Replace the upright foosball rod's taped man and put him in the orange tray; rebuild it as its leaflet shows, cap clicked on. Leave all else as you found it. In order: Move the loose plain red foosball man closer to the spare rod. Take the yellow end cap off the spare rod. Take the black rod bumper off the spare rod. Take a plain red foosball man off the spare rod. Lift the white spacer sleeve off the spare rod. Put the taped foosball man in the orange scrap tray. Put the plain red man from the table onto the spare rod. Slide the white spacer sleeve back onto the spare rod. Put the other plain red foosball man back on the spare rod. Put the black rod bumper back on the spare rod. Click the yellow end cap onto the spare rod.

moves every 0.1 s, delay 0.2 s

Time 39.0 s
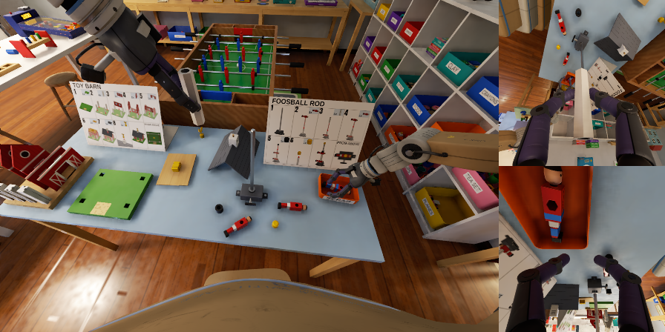C553 R576653338458590510477500403038t500473646i500527647e619553289 L473552327543588520459500591015t500516646i500485646e399501281 E497552

R445498481500486501500
R445498482500486500500
R446498482500487500500
R446498482500487500500
R445498482500486500500
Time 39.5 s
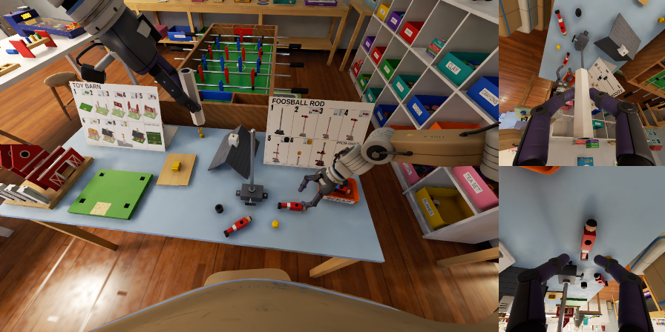C553 R547652328457590499503500400038t500473646i500527647e608555296 L473552327543588520459500591015t500516646i500485646e399501281 E497552

R447497482500487500500e458502516
R446497482500487501500e455501514
R446498482500487501500
R450498483500488500500
R461498486500490500500
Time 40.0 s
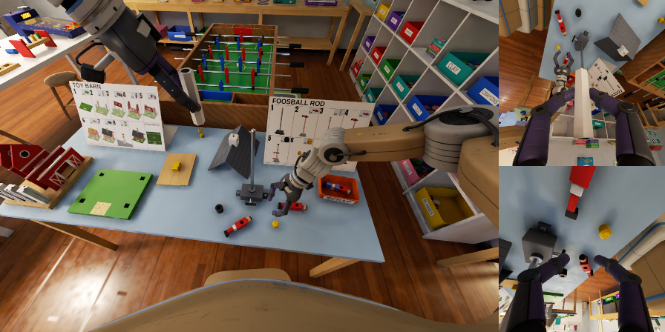C553 R516652318458590487529500404038t500473646i500527647e583557306 L473552327543588520459500591015t500516646i500485646e400500280 E497552

R476498491501494500500
R488498494501497501500
R496498497
hold
R501499499500500500500
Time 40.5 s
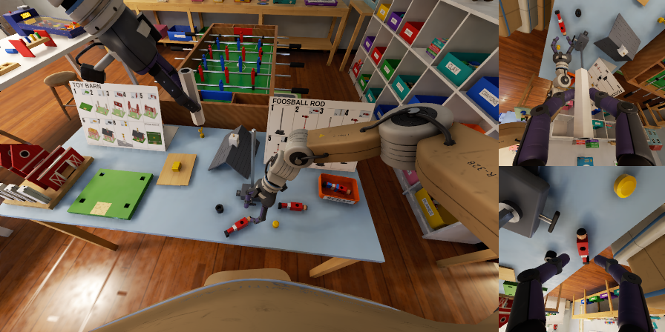C553 R501652312460590482541500409038t500473646i500527647e572557307 L473552327543588520459500591015t500516646i500485646e400501280 E497552

R501500499
R498505498500498500500
R495511497500495500500
R492519495500493500500
R490524494500492500500t500499500
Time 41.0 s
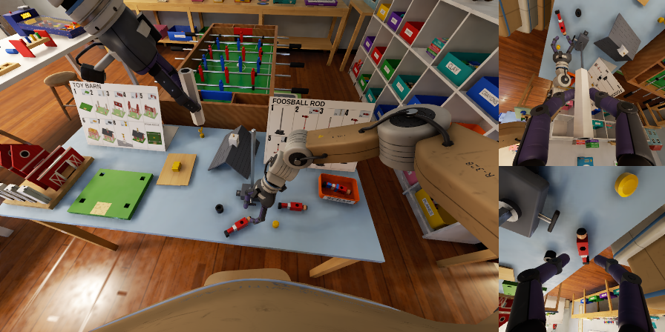C553 R500653312460590481542500409038t500473646i500527647e571558306 L473552327543588520459500591015t500516646i500485646e400501280 E497552

R490523494501493500500t500504499i500492498
R491519495501496500500t500504500i500495500
R494515495 Lt500479491i500531483
R496510496t500503501i500497501
R499505497t500503501i500496501
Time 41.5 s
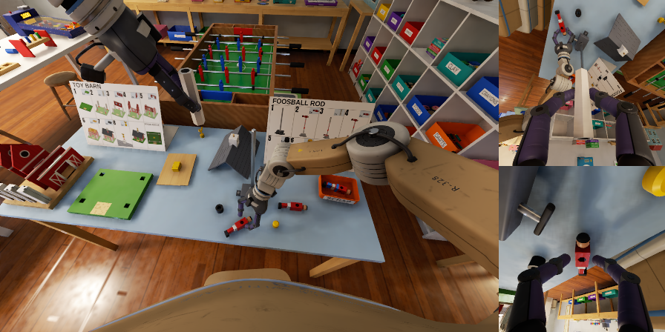C553 R495665310463590476553500415030t500476645i500522646e558567302 L473552327543588520459500591015t500516646i500485646e400501280 E497552

Rt500504500i500495500
R501499499t500505500i500495500
Rt500505500i500494500
Rt500501500i500497499
R501497499t500508496i500486494
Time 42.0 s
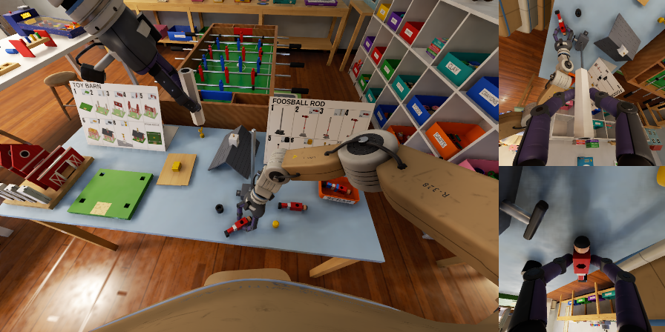C553 R494667309463590477553500415022t500480646i500518647e557568302 L473552327543588520459500591015t500517646i500485646e400501280 E497552

R501490499t500516493i500475488
R501480499t500522490i500469484
R503466501500501500500i500471485
R505455503500503500500
R508449506500506500500
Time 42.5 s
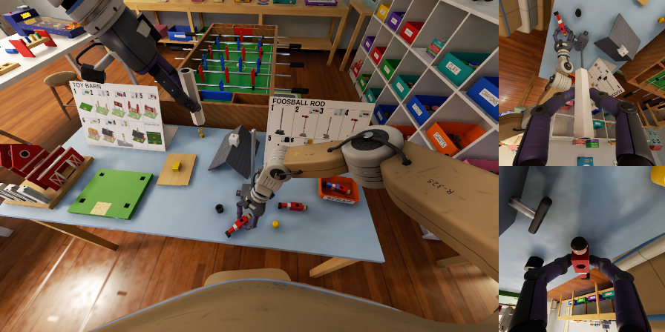C553 R494664309463590477552500415017t500482645i500515646e559565303 L473552327543588520459500591015t500517646i500485646e400501280 E497552

R511446509499509500500
R512444511499510500500
R512445510499510500500e523466503
R512443511499510500500e521464501
R512444511499510500500e519465500
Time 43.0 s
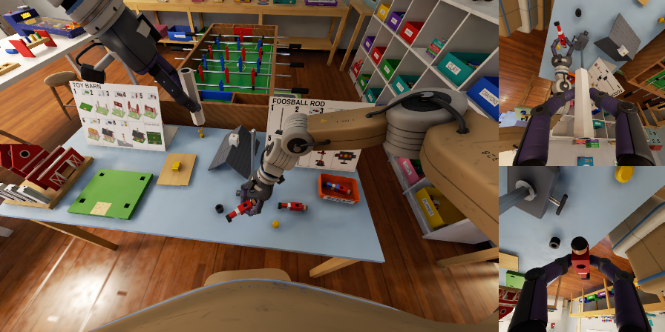C553 R498638313460590482542500409017t500482645i500515646e572550308 L473552327543588520459500591015t500517646i500485646e400501280 E497552

R511444511499510500500
R511444510499510500500
R511445510499510500500
R512444510500511500500
R512444510500511500500
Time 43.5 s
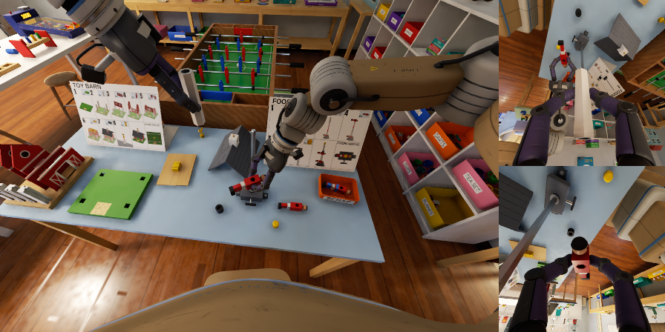C553 R504609320457590490524500403017t500482645i500515646e583532307 L473552327543588520459500591015t500517646i500485646e399501280 E497552

R511445511499510500500
R508445514499510500500
R503450518499511499500
R492465528500511499500
R481481535500510500500
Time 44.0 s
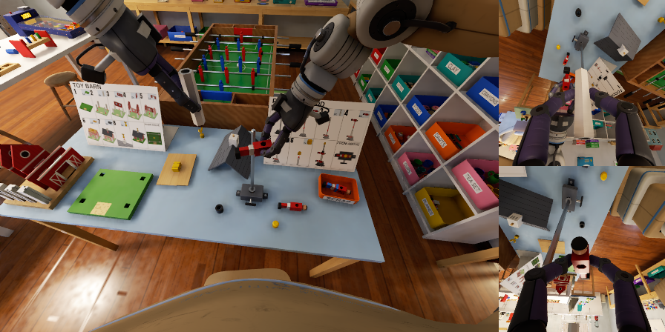C553 R510580327456590498504500400017t500482645i500515646e589516302 L473552327543588520459500591015t500517646i500485646e399501281 E497552

R482498528500507500500
R490510514501504500500
R498509504
R501503500
hold
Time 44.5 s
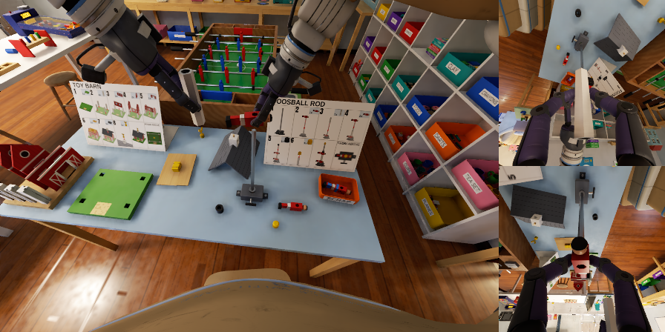C553 R504573340457590504489499401017t500482645i500515646e577512302 L473552327543588520459500591015t500517646i500485646e400501280 E497552

hold
hold
hold
R501499498
R502500497
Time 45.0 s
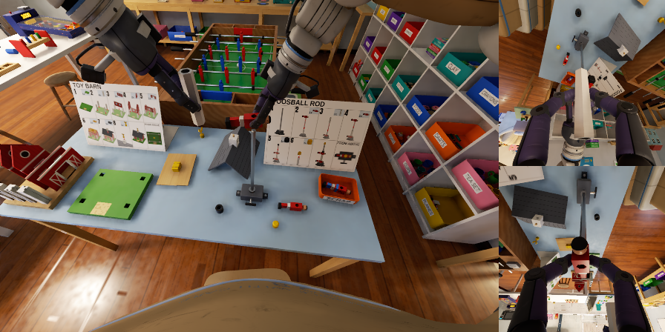C553 R504574341457590505489500401017t500482645i500515646e577512303 L473552327543588520459500591015t500517646i500485646e400501280 E497552

hold
hold
hold
R500500499500502502500
R500502498501505503500
R501504498501507505500
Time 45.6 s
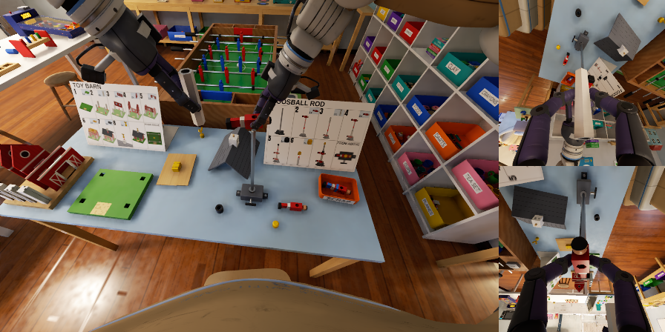C553 R504574341457590505489500401017t500482645i500515646e578513303 L473552327543588520459500591015t500517646i500485646e399501280 E497552

R500505497501508506500e517511501
R500508498501506505500e512510501
R500510498 L501499499
R501514498 L506501501
R501519499 L513504505
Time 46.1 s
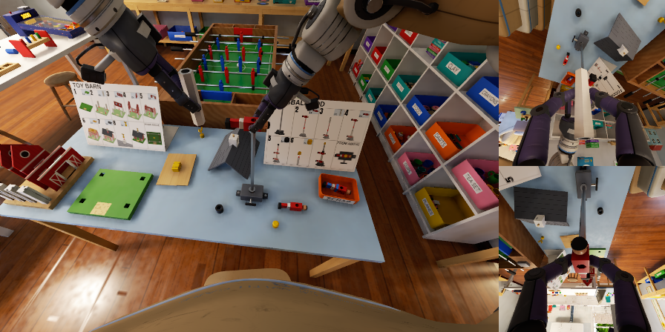C553 R503578341450586512478500403017t500482645i500515646e585518304 L473552327543588520459500591015t500517646i500485646e399501280 E497552

R501529499 L525507510
R501540499 L535510514
R501545499 L541512516500500500500
R501547498 L543514517
R501548498 L541515517
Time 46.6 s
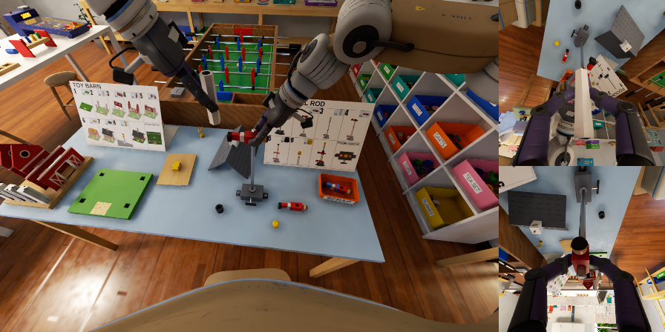C553 R503591341450586511478500402017t500482645i500515646e586526306 L483555331543588519459500591015t500517646i500485646e409501285 E497552

R501548498 L537515515
R500549499 L524515509
R500549499e492528501 L511514503
R500548498 L502508500
R500548498
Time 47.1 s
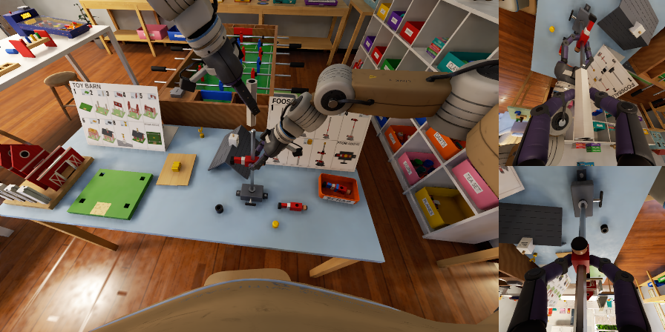C553 R503620340450586511478500402017t500482645i500515646e584545307 L502565340543588519459500591015t500517646i500485646e428506292 E497552

R500548499
R500548499
R500541499
R500532498
R501521499 L499499498
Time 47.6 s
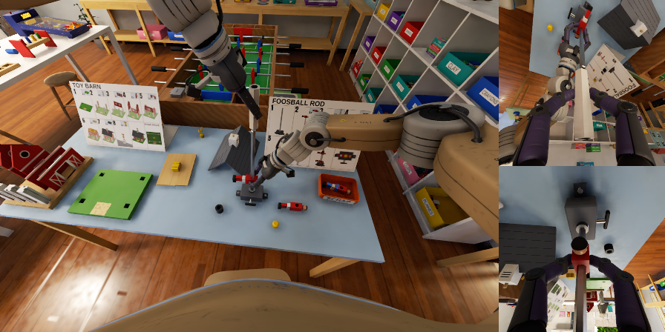C553 R503644340450586511478500402017t500482645i500515646e580558306 L503566340543588519459500591015t500517646i500485646e429507292 E497552

R500512499t500516493i500478490
R500505499t500506498i500492497
R500501499t500499500i500501500
Rt500497500i500503500
R502498498t500495500i500504500
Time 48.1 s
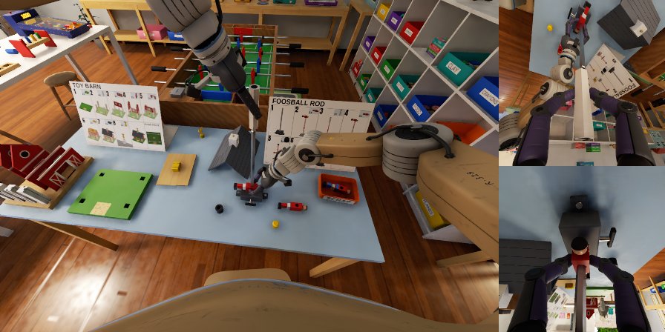C553 R503655340450586511478500402017t500482645i500516646e576565304 L502566340543588520459500591015t500517646i500485646e428507292 E497552

R508497497t500491500i500510500
R516495496
R527494492t500496500i500506500
R536494490
R542491489e537488494
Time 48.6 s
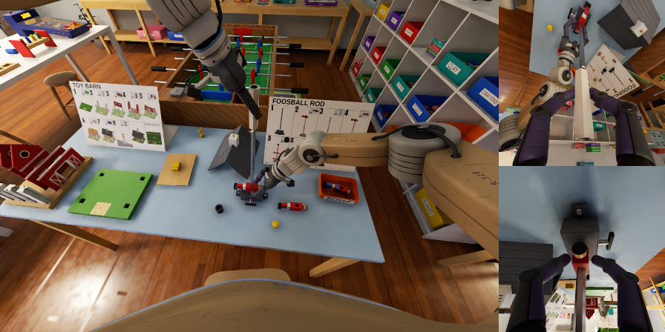C553 R507655340450586512478500403035t500473646i500525646e580564304 L502566340543588519459500591015t500517646i500485646e429507292 E497552

R544488488499499499500
R546482485499497498500
R545479484499496497500
R548477484499496497500
R547482484499496497500
